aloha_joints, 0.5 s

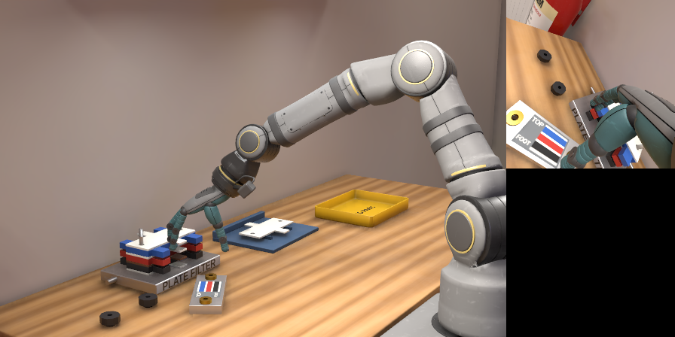R joints 30 28 39 101 -2 23 -26, 557 79 894, 1 -1 -100, 88 48 0, 81, tips 12 -8 104, 18 87 105, 3 87 105. Torso joints 475. Base. Camera -313 1111 1337, 57 -79 -22, -81 -59 0
[0.518, 0.482, 0.683, 1.761, -0.042, 0.403, -0.454, 1.00, 0.012, -0.008, 0.104, 0.018, 0.087, 0.105, 0.003, 0.087, 0.105, 0.475, 0.000, 0.000, 0.000]

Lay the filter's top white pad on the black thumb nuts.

[0.102, 0.698, 0.279, 1.110, -0.275, 0.702, 0.079, 1.00, 0.013, -0.027, 0.093, 0.018, 0.105, 0.094, 0.003, 0.106, 0.095, 0.475, 0.000, 0.000, 0.000]
